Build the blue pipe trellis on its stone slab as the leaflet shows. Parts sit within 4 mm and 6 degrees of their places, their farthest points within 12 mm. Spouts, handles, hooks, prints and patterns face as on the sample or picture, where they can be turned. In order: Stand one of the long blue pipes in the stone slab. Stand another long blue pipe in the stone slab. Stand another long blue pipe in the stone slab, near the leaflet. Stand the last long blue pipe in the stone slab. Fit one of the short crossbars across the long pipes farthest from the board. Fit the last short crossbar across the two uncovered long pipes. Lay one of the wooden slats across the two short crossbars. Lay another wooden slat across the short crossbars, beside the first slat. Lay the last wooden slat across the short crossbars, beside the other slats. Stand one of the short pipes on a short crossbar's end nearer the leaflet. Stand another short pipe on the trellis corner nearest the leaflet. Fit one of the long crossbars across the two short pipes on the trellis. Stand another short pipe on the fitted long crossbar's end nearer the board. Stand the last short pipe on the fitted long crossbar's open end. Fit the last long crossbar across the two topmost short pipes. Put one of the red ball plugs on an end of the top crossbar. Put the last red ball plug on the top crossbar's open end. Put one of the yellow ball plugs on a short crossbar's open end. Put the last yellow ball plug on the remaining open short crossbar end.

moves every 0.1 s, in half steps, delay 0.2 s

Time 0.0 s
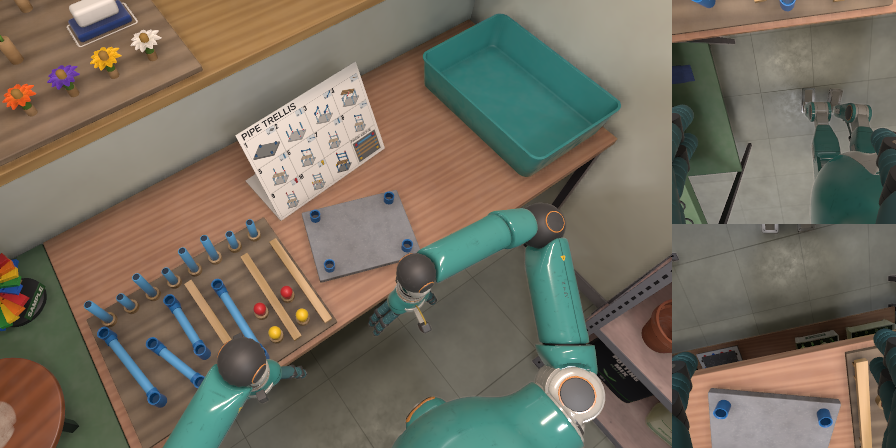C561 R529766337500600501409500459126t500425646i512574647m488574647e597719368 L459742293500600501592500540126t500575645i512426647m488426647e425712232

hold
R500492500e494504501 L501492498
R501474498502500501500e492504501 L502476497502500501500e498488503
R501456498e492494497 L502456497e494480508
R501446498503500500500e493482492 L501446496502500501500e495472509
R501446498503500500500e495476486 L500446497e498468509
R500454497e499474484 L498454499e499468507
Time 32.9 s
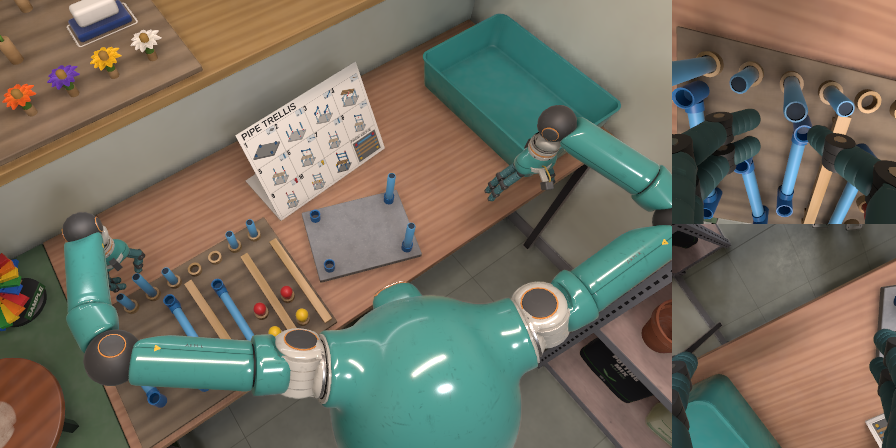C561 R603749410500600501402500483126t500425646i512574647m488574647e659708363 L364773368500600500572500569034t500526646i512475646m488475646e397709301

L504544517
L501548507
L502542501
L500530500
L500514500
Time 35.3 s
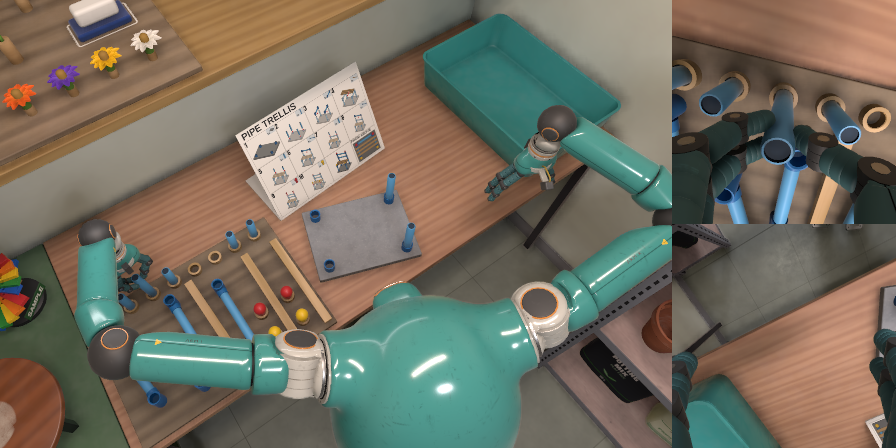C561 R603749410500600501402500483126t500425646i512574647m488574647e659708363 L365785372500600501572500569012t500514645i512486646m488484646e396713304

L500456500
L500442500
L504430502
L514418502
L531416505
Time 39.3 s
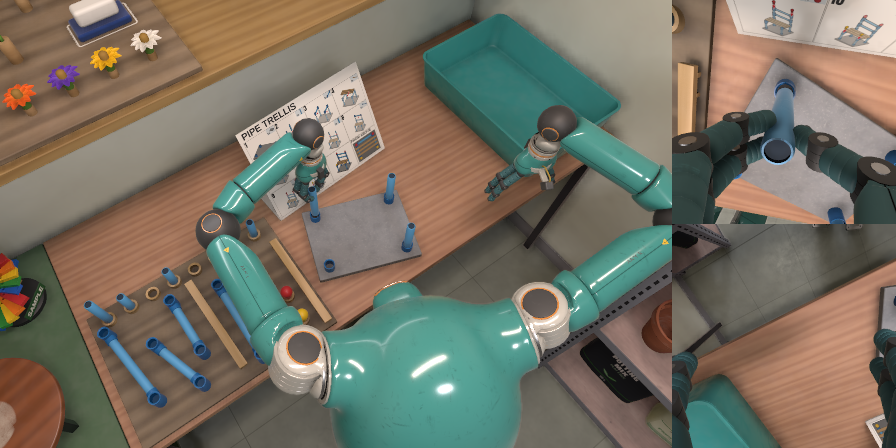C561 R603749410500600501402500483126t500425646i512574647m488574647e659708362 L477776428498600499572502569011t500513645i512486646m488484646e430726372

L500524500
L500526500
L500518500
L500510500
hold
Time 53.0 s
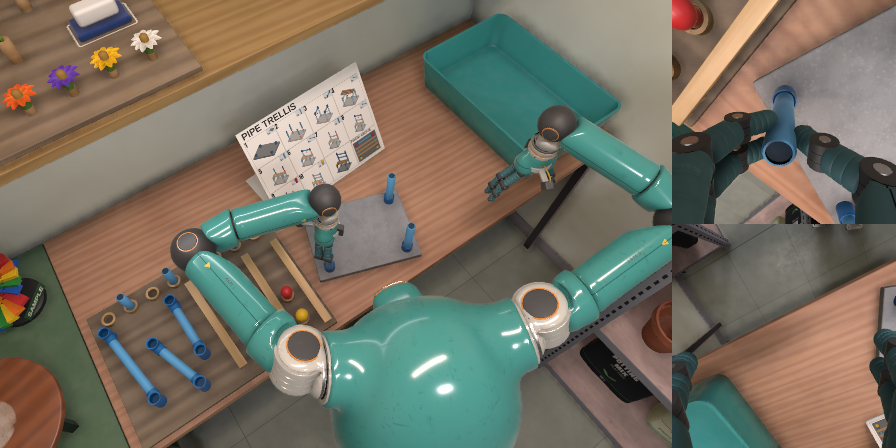C561 R603749410500600501402500483126t500425646i512574647m488574647e659708363 L487784388500600498528502596011t500514644i512487646m488485646e418728361

hold
L498506499t500486494i500511495m500513495
L500500500t500501500i500501500m500501500
L500500500t500501500i500499500m500499500
Lt500502500i500498500m500498500
Lt500503500i500496500m500497500
L500498500t500508500i500490500m500492500
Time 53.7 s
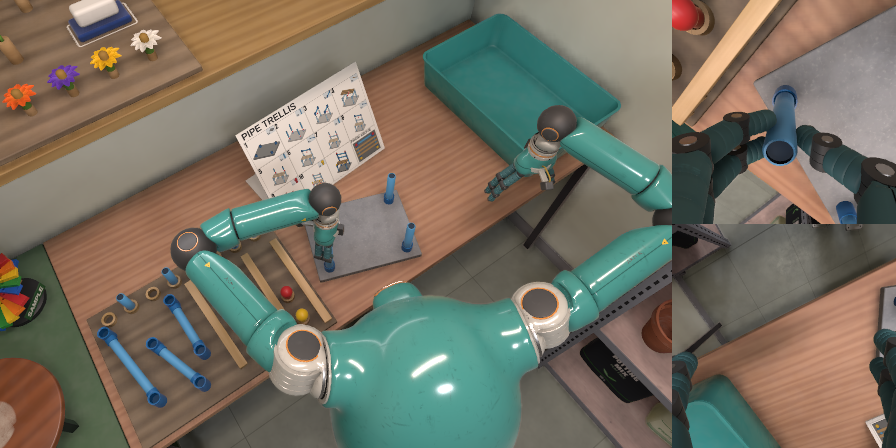C561 R603749410500600501402500483126t500425646i512574647m488574647e659708363 L487784388499600497528503596016t500517645i512485646m488483646e418728361

L500486500t500510500i500489500m500491500
L500470500t500506500i500493500m500494500
L500456500
L496450500498502499500
L476456490498508499500
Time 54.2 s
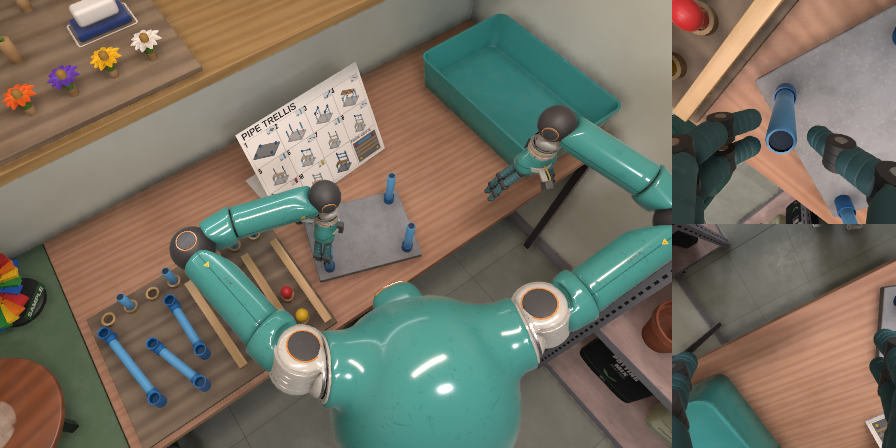C561 R603749410500600501402500483126t500425646i512574647m488574647e659708362 L487778388499600497528503596034t500526645i512475646m488475646e418725361

L450472478500514500500
L429494467500518500500
L415510459500518500500
L409520458500518500500
L409524458500516500500
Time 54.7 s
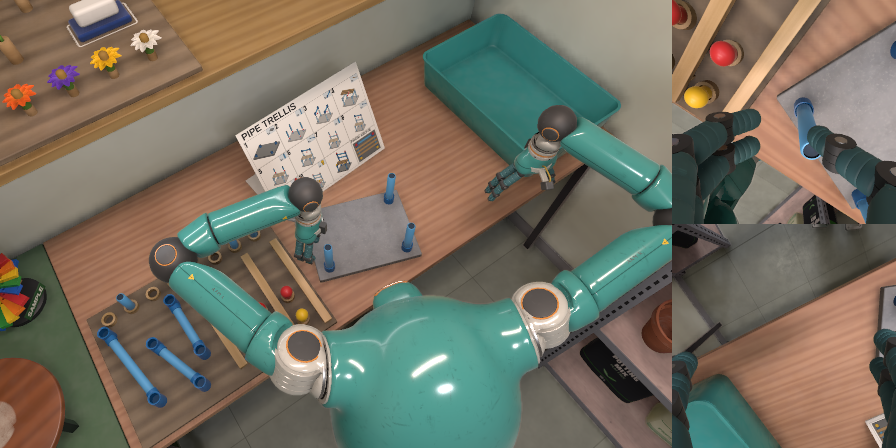C561 R603749410500600501402500483126t500425646i512574647m488574647e659708362 L472773381499600497540503592034t500526645i512475646m488474646e407721347

L411524459500516500500
L412522457500518500500
L410522456500518500500
L409524458500516500500
L409524458500516500500
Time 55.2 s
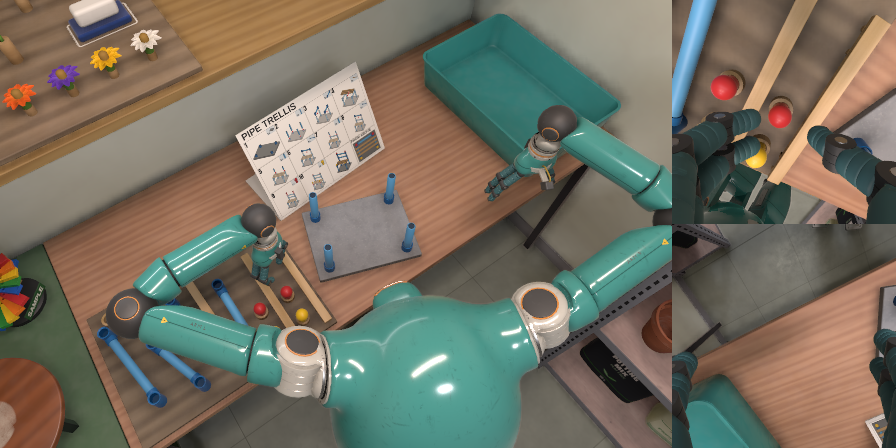C561 R603749410500600501402500483126t500425646i512574647m488574647e659708362 L448779370499600498554502584034t500526645i512475646m488474646e396715317

L409524458500518500500
L409522458500518500500
L409522458500518500500
L410524456501518498500e523464438
L412524457503518499500
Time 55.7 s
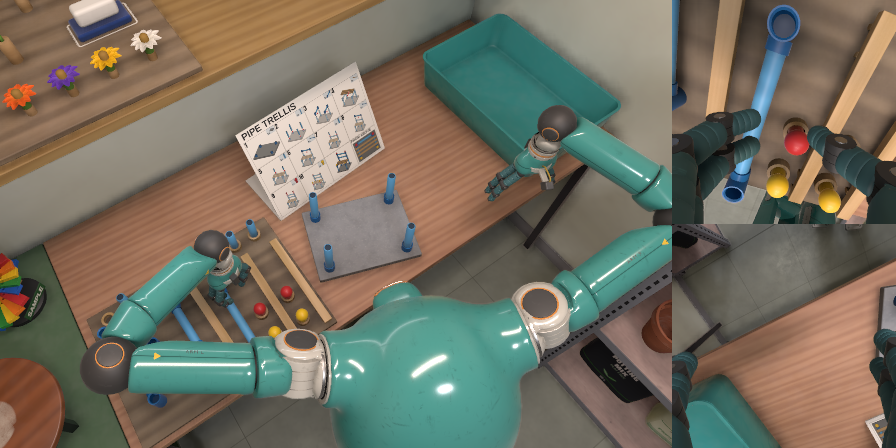C561 R603749410500600501402500483126t500425646i512574647m488574647e659708362 L423785359499600498567502575034t500526645i512475646m488474646e400702293

L411522459502516501500
L412522457499516502500
L422520464500516500500
L435516469500514500500
L453512477500510500500
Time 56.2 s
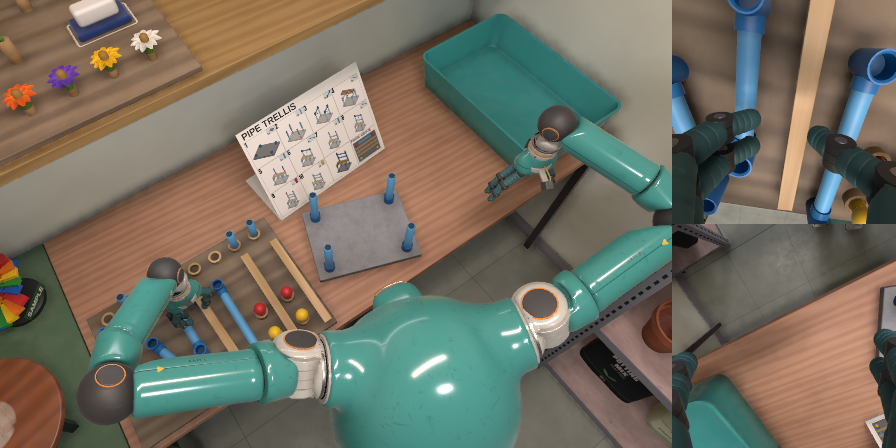C561 R603749410500600501402500483126t500425646i512574647m488574647e659708363 L399792348500600500577500564034t500526645i512475646m488474646e404696283

L470508485500506500500
L483504493
hold
hold
hold
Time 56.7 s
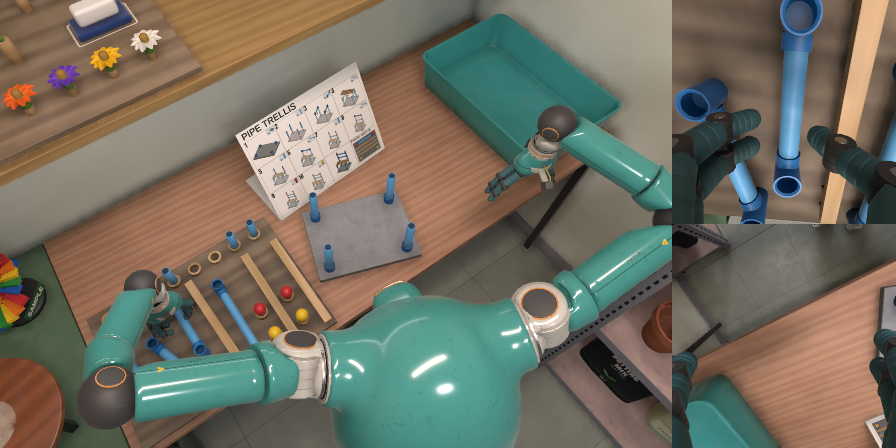C561 R603749410500600501402500483126t500425646i512574647m488574647e659708363 L392793345500600500580500560034t500526645i512475646m488474646e405696282

hold
L507518505
L510536511
L508546508502500501500
L501548503
L500540500
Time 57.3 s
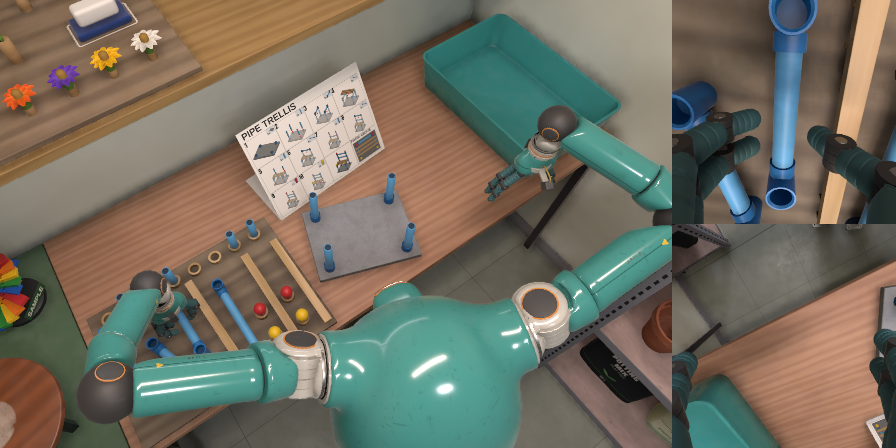C561 R603749410500600501402500483126t500425646i512574647m488574647e659708363 L393800346500600500580500560034t500526645i512475646m488474646e403698286

L500528500
hold
L500504500
hold
hold
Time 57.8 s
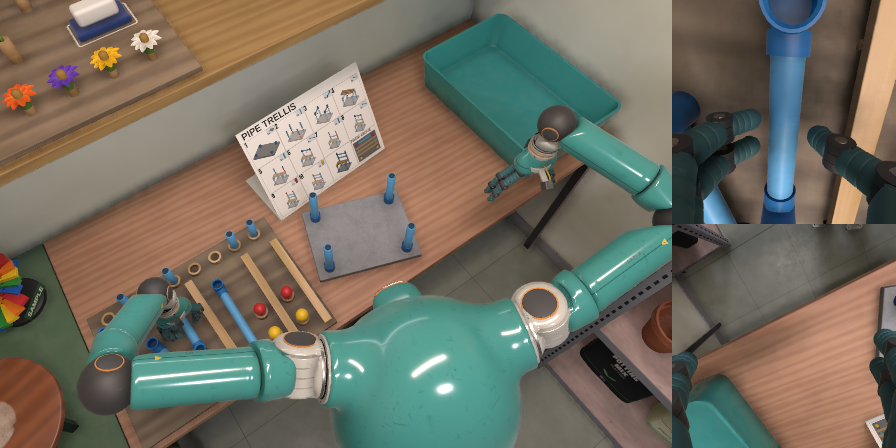C561 R603749410500600501402500483126t500425646i512574647m488574647e659708363 L393806346500600501580500560034t500526645i512475646m488474646e401700288

Lt500493500i500507500m500508500
Lt500489500i500511500m500511500
Lt500498500i500501500m500501500
Lt500493498i500506498m500506498
Lt500483493i500513495m500513495
Lt500473487i500522491m500522491
Lt500474486i500522491m500522491
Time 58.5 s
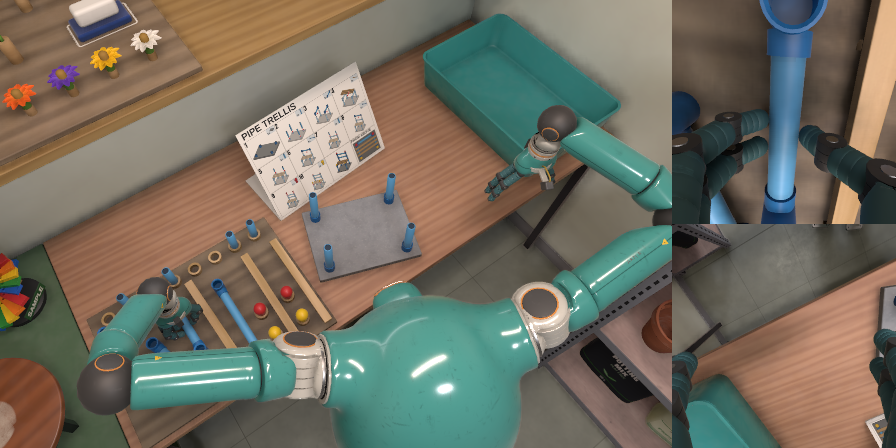C561 R603749410500600501402500483126t500425646i512574647m488574647e659708363 L393806346500600501580500560019t500518644i512482645m488482646e401700288

hold
hold
Lt500475487
hold
hold
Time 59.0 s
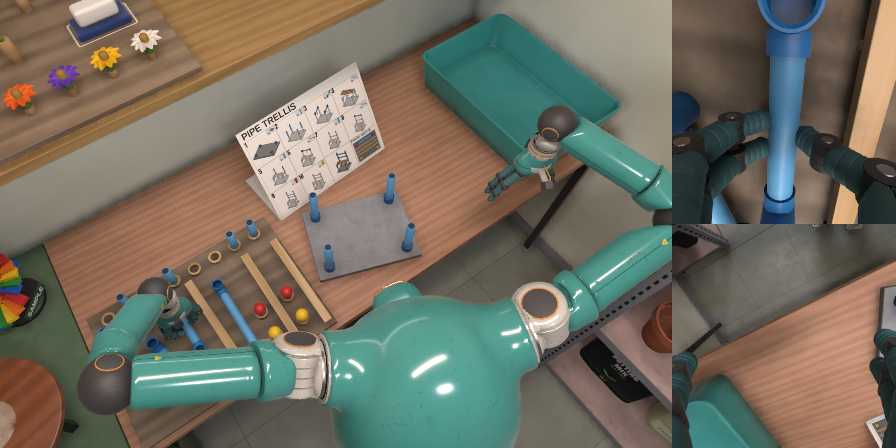C561 R603749410500600501402500483126t500425646i512574647m488574647e659708363 L393806346500600501580500560015t500516644i512484645m488483645e401700288

L500488500
L500476500
L500464500
L500456500
L503442503500502500500
L508432506498504499500e514486473
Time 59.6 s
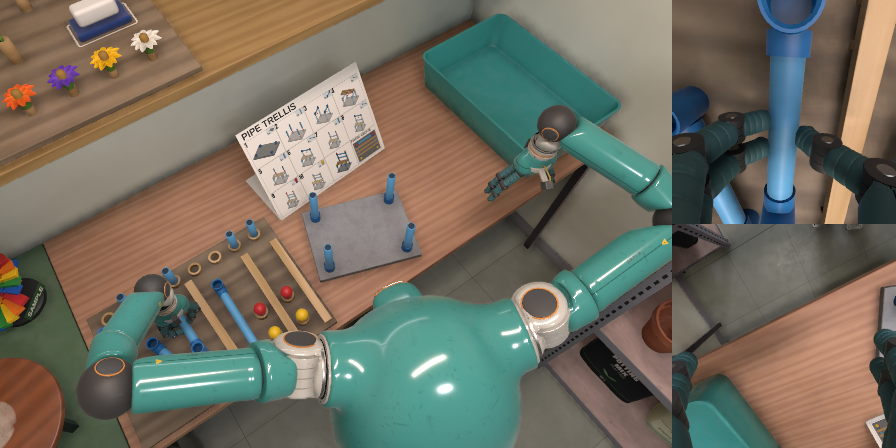C561 R603749410500600501402500483126t500425646i512574647m488574647e659708363 L393799346500600501580500560015t500516644i512484645m488483645e403697285

L528428516499506497500e510492476
L551432529501508498500
L572450540500508500500
L587470546500506500500
L591482551500506500500
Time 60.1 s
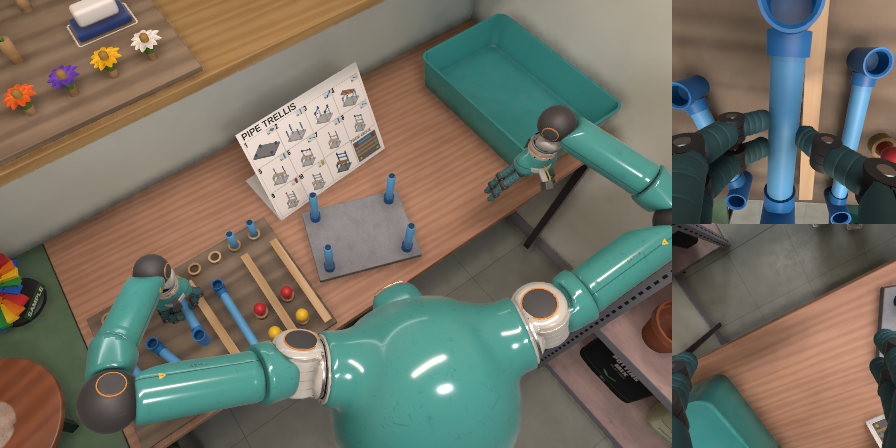C561 R603749410500600501402500483126t500425646i512574647m488574647e659708363 L403782352500600501584500555015t500516644i512484645m488483645e405695282

L591484551500506500500
L591484551500506500500
L591484551501506498500
L592486549501506498500
L592486549500506500500
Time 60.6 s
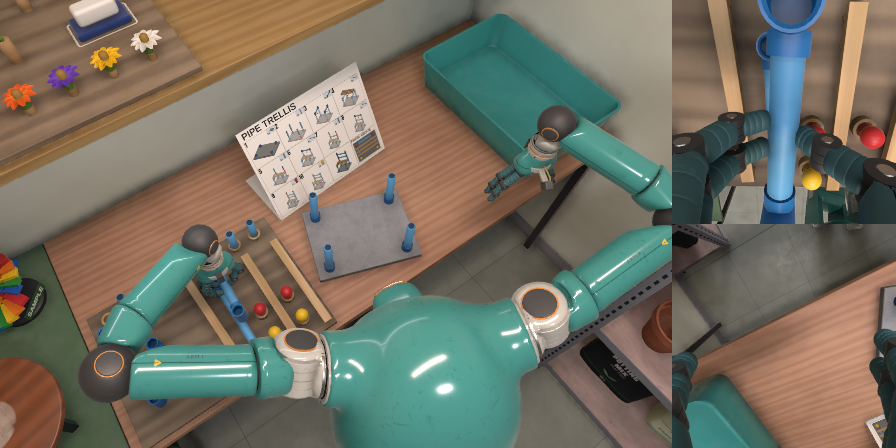C561 R603749410500600501402500483126t500425646i512574647m488574647e659708363 L429777365500600501587500550015t500516644i512484645m488483645e398705297

L593486551500506500500e493550611
L593484551500506500500e508540617
L592484549500506500500
L592484549500506500500
L592484549501508498500
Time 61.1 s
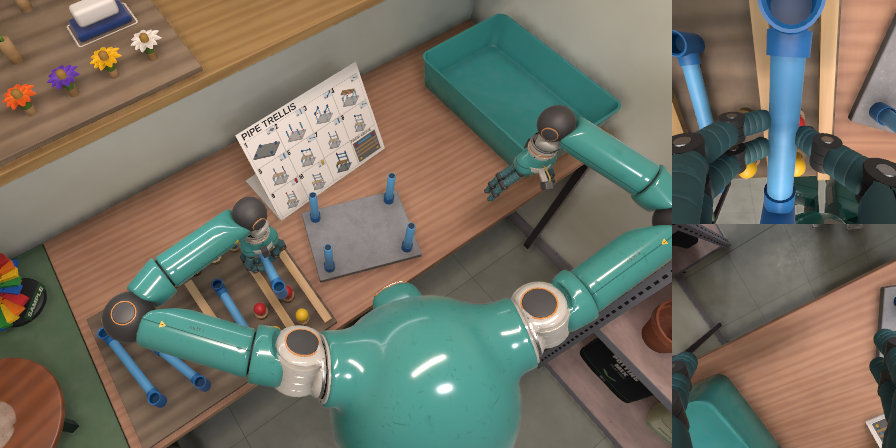C561 R603749410500600501402500483126t500425646i512574647m488574647e659708363 L454773378499600501589500545015t500516644i512484645m488483645e398717328

L592484549500508500500
L592484549500506500500
L594484550501506498500e569500591
L592486549501506498500
L592484549502506501500
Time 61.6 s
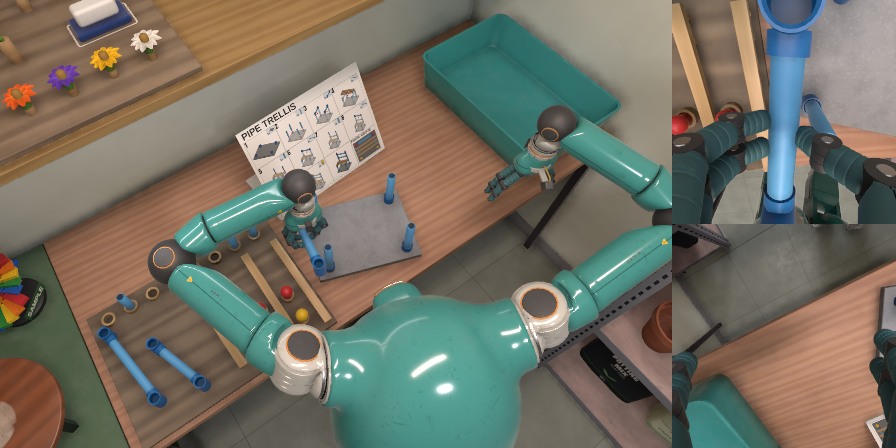C561 R603749410500600501402500483126t500425646i512574647m488574647e659708363 L479768392500600500592500539015t500516644i512484645m488483645e414722357

L590486548500506500500
L591484551500506500500
L591484551503506499500
L590484548503506499500
L592484549502506501500
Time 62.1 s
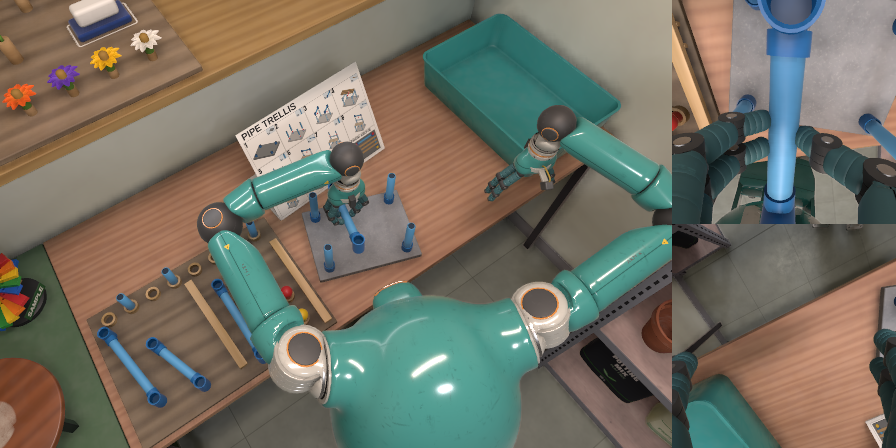C561 R603749410500600501402500483126t500425646i512574647m488574647e659708363 L504764405500600500594500534015t500516644i512484645m488483645e437720375

L592484549502506501500
L592486549503508499500
L587492546501508498500
L571512537501506498500
L552532527503506499500
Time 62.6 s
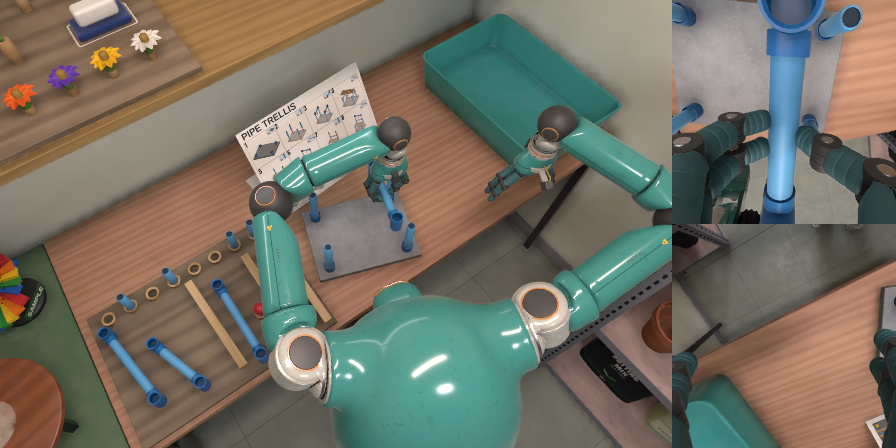C561 R603749410500600501402500483126t500425646i512574647m488574647e659708363 L529760418500600500596500528015t500516644i512484645m488483645e464717384

L528538516
L510532507
L501518503500502500500
L500506500500502500500
hold
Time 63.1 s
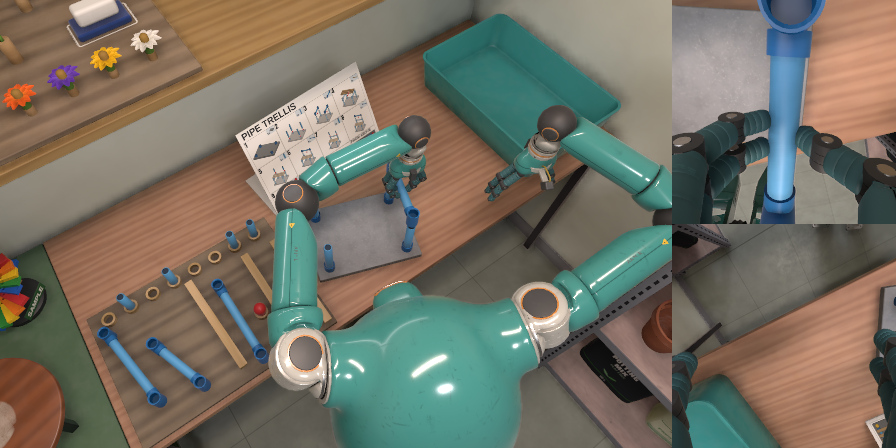C561 R603749410500600501402500483126t500425646i512574647m488574647e659708363 L537768422500600501597500525015t500516644i512484645m488483645e472720385

hold
L502510501499498502500
L504520502498498504500
L504522502
L502520501
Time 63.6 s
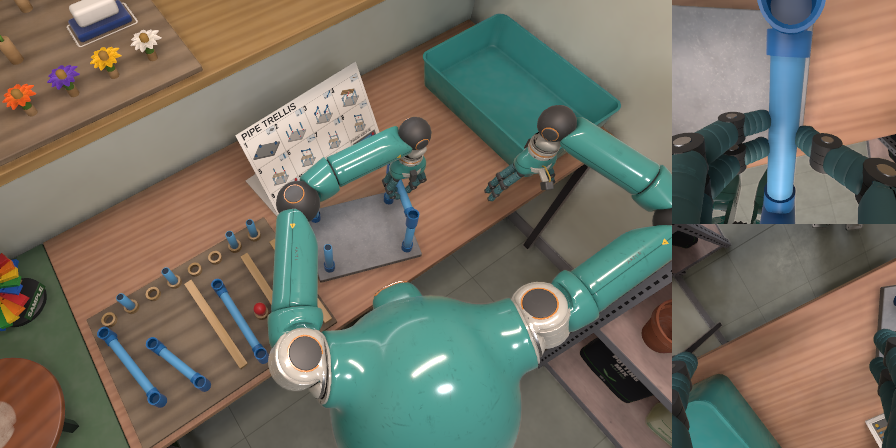C561 R603749410500600501402500483126t500425646i512574647m488574647e659708363 L537770422498600500597501525015t500516644i512484645m488483645e474721385

L500518500
L498518499
L498512499
hold
L500500500
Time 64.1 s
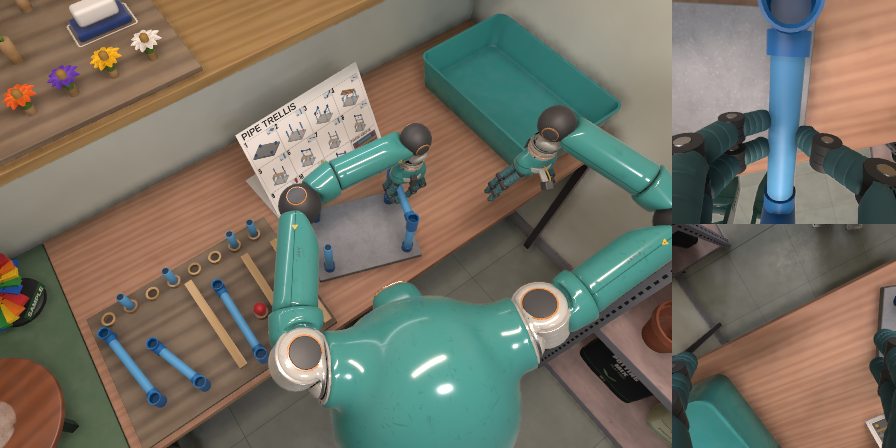C561 R603749410500600501402500483126t500425646i512574647m488574647e659708363 L537775422498600500597502525015t500516644i512484645m488483645e473724385

hold
L500502500
L501508498
L501516498
L501522498
L501520498
L500514500
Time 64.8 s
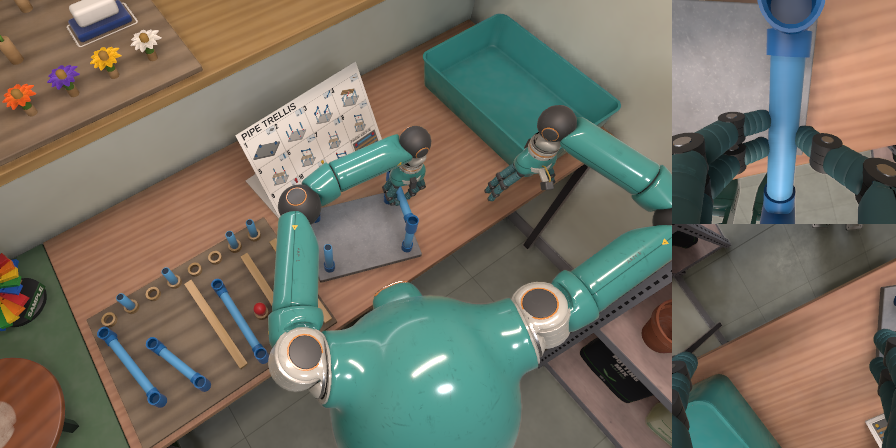C561 R603749410500600501402500483126t500425646i512574647m488574647e659708363 L537777422498600500597502525015t500516644i512484645m488483645e473725385

hold
L500512500499500502500
hold
Lt500482492i500517494m500517494
L500506500t500494498i500506498m500506498
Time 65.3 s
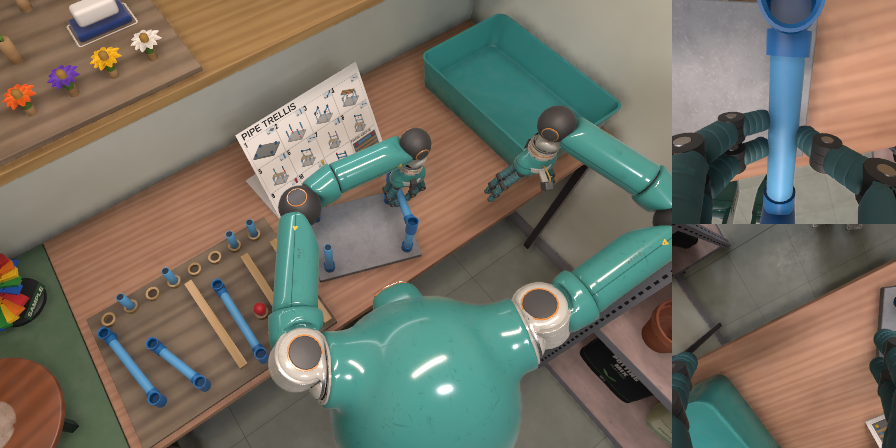C561 R603749410500600501402500483126t500425646i512574647m488574647e659708363 L537777421498600500597502525015t500516644i512483645m488483645e473725385

L500500500t500501500i500499500m500499500
Lt500502500i500498500m500498500
Lt500503500i500497500m500497500
Lt500504500i500496500m500496500
L500498500t500507501i500494501m500494501
L500484500
L500470500t500504501
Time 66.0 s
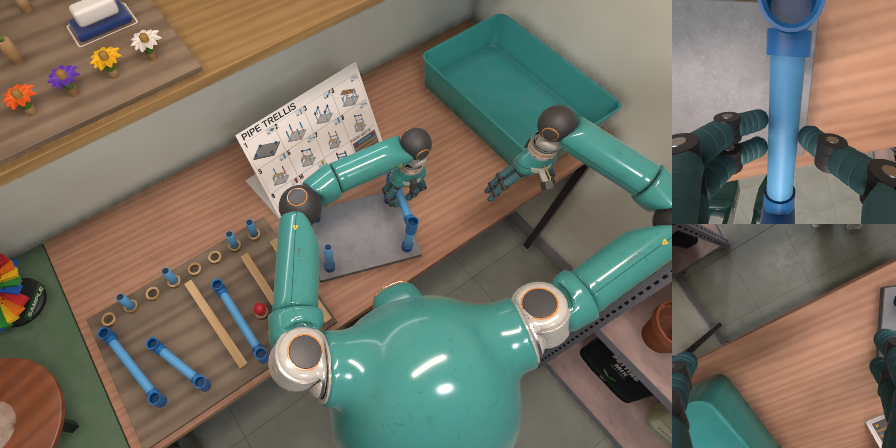C561 R603749410500600501402500483126t500425646i512574647m488574647e659708363 L537778421498600500597502525025t500521644i512479646m488479646e473725385

L500456500t500502501
L494450498i500499500
L471468485500496500500
L446490468498494499500
L423502456498492499500
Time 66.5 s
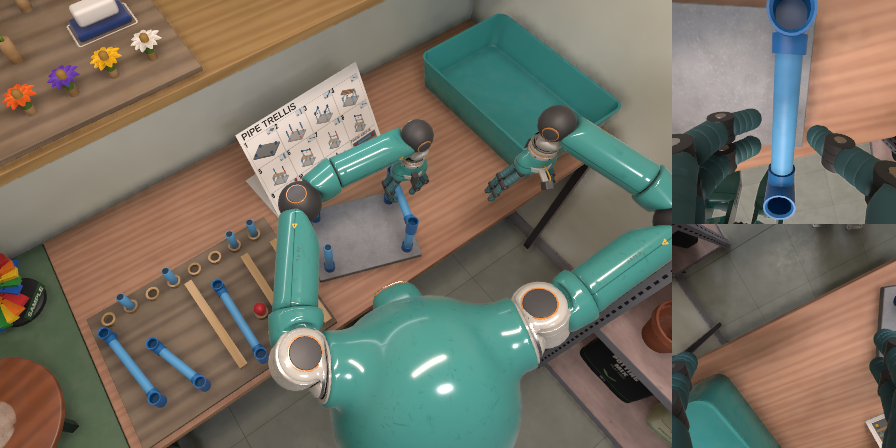C561 R603749410500600501402500483126t500425646i512574647m488574647e659708362 L536768421498600501597502526034t500526645i512475647m488475647e471720385

L413500449500490500500
L408500445500490500500
L407500444498490499500
L408502447497490501500
L408502447497490501500
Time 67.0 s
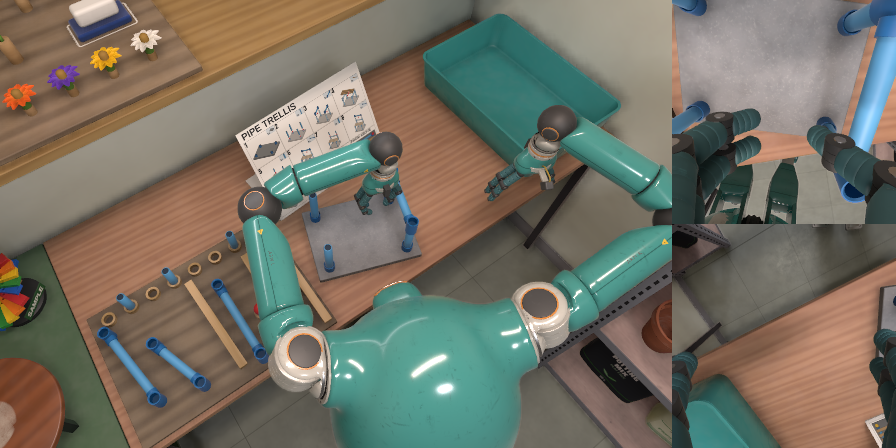C561 R603749410500600501402500483126t500425646i512574647m488574647e659708362 L514767408498600501594501534034t500526646i512475647m488475647e444721379

L408500445498490499500
L407500444498490499500
L408500447497490501500
L408500447497490501500
L408500447497490501500
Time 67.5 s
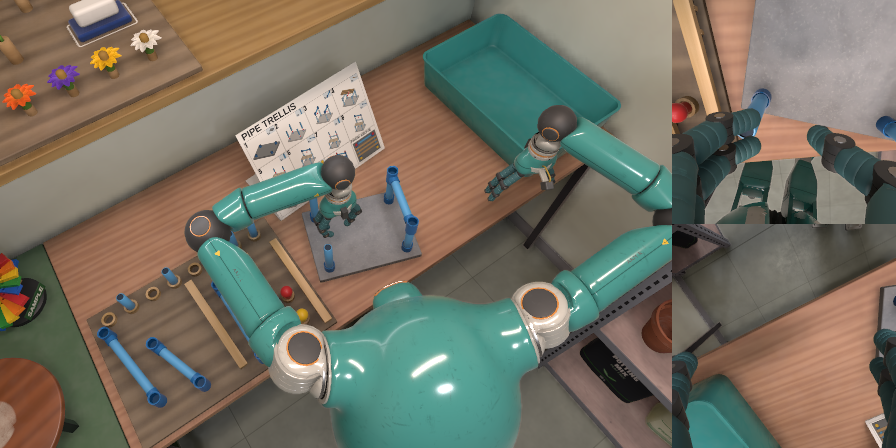C561 R603749410500600501402500483126t500425646i512574647m488574647e659708362 L489767393498600500591501543034t500526646i512475647m488475647e419721362

L408500447500490500500
L407500444500490500500
L407500444497490501500
L408500447497490501500
L408500447500490500500
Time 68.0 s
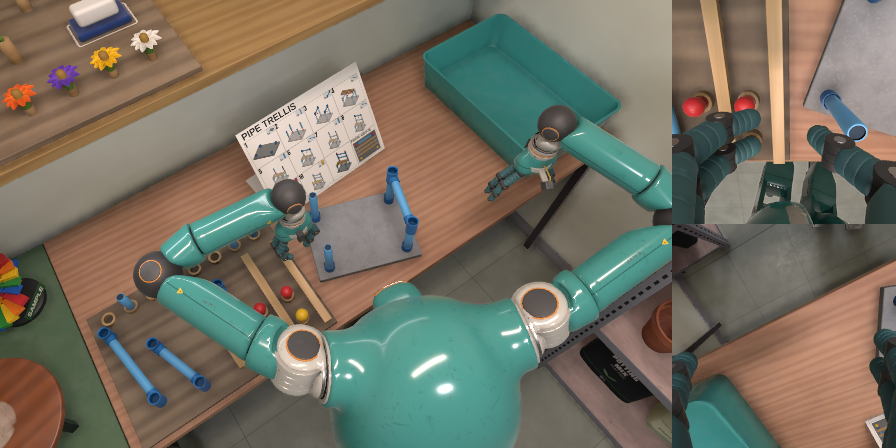C561 R603749410500600501402500483126t500425646i512574647m488574647e659708362 L463767379498600500586501551034t500526646i512475647m488475647e401717334

L406498446500490500500
L408498445500490500500
L408500445500490500500
L408500447497490501500
L418498453499492502500e530458411
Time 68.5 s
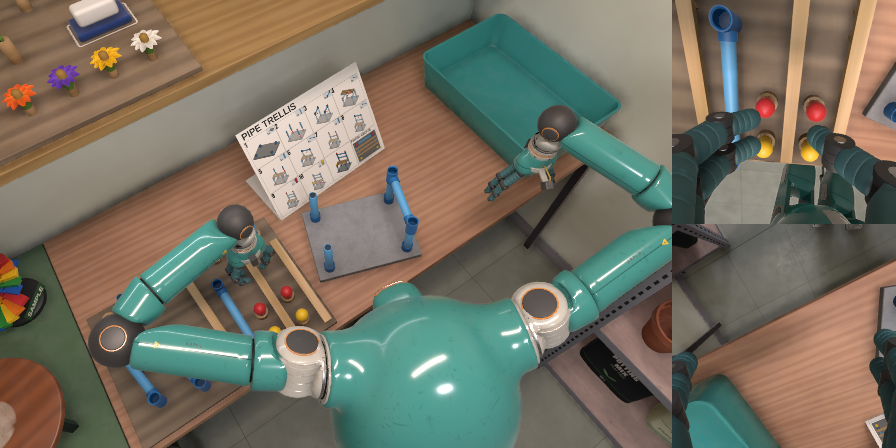C561 R603749410500600501402500483126t500425646i512574647m488574647e659708362 L438768364498600500581501559034t500526646i512475647m488475647e398704298

L434498462500494500500
L451500472500494500500
L467502481
L482500490
hold
